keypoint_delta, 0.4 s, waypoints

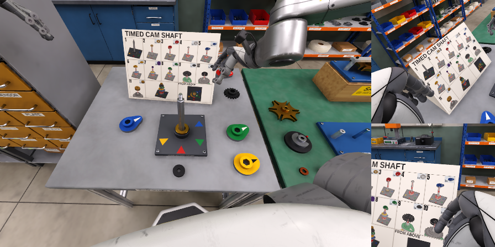R 101 313 453, -56 82 7, 13 0 99, 33, tips 14 16 125, 16 84 126, 6 47 80, -11 43 71. L -417 175 385, 21 97 -13, -53 0 -85, 104, tips 9 10 133, 25 -112 135, 6 -113 135, -11 -113 131. Base. Head -13 53. Camera 520, 0 80 60, 100 0 0

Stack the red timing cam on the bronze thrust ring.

R573527553499500524507501506t500504501i501496499m500500499r500500499 L500500500 B500500500 E501500
